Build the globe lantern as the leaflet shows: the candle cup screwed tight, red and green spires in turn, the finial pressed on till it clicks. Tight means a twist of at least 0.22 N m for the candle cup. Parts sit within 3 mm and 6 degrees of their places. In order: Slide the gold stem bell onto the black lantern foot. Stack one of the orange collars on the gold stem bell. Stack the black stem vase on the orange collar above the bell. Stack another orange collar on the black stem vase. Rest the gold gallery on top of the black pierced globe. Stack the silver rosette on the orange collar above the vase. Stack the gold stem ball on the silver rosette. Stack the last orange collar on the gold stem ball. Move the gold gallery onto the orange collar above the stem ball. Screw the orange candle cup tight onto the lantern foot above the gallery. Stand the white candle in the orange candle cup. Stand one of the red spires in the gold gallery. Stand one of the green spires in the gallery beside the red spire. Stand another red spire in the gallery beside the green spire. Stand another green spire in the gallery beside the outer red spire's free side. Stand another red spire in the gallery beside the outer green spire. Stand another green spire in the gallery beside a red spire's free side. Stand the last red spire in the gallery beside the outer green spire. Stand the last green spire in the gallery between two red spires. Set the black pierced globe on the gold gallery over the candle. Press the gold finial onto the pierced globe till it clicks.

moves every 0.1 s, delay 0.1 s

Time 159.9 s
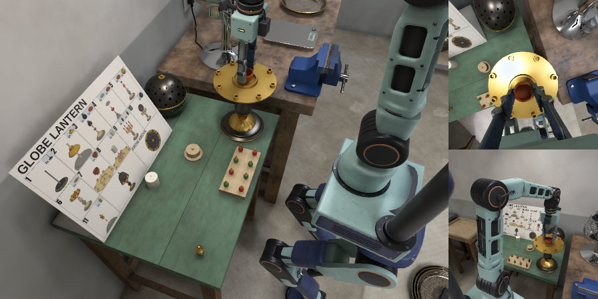C552 R515642430500600502569499573045e578550371

R500500501499551501500
R500500501499552501500
R500500501499550501500
R500500501500551502500
R500500501500552502500
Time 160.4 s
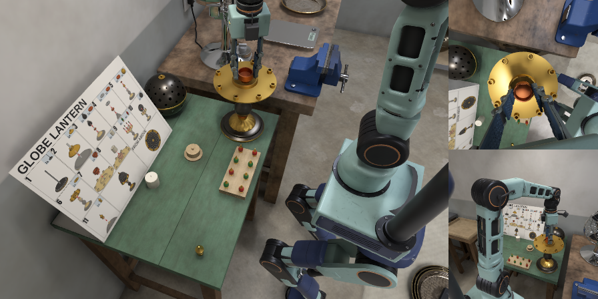C552 R515642430500600501599500484045e577551371

R500500501500552501500
R500500500500545501500
R500500500500532501500e500499496
R500500500500522501500
R500500500501518500500
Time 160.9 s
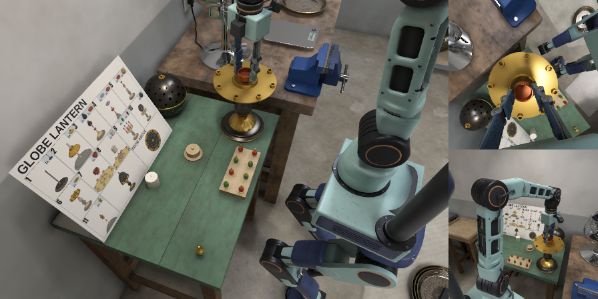C552 R515642430500600500566500425045e576550371

R500500500501518500500
R500500500500518501500
R500500500500516501500
hold
hold
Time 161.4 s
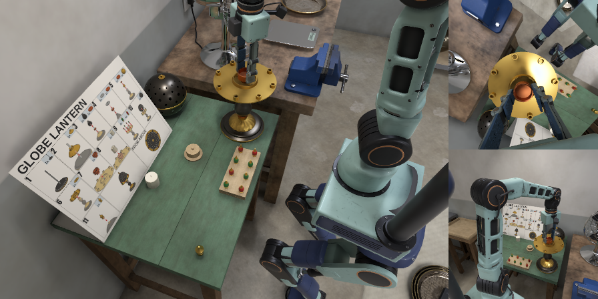C552 R515642430499600500542501409045e577550370

R500500500501502500514
R500500500501502500513
R500500500500501500500
hold
hold
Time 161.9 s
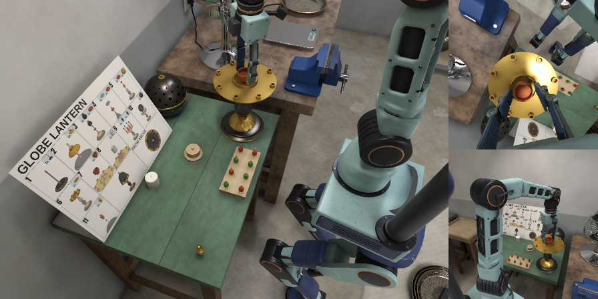C552 R515642430499600501540501408058e577550370

R492498496500499500500
R482496492500498500500
R472496486500494500500
R464497480500490500500
R462499477500486500500
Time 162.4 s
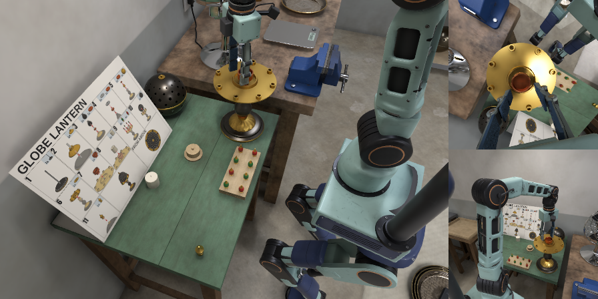C552 R503640425499600501548501412058e571552370

R466502478500483501500
R470505478500481501500
R474507479500482501500
R476508479500482501500
R478508480500482500500
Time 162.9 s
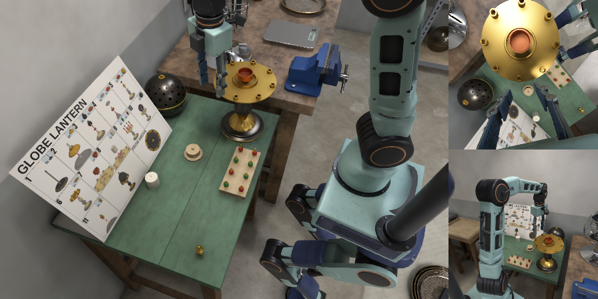C552 R488643414499600501572501431058e562554369

R479510480500482500500
R480511481500483501500
R481511482500482501500
R481512482500482501500
R483513483500483500500
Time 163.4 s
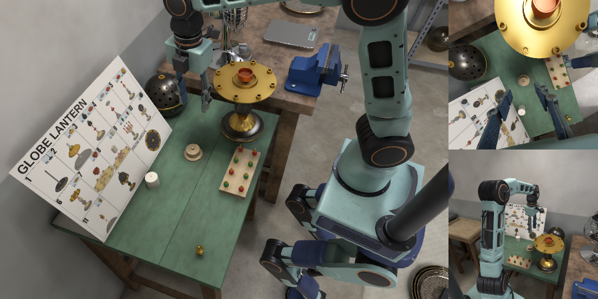C552 R476649404499600501592501460058e555557369

R483514483500482500500
R483516483500482501500
R483516483500482501500
R483516484500482501500
R483517484500483500500
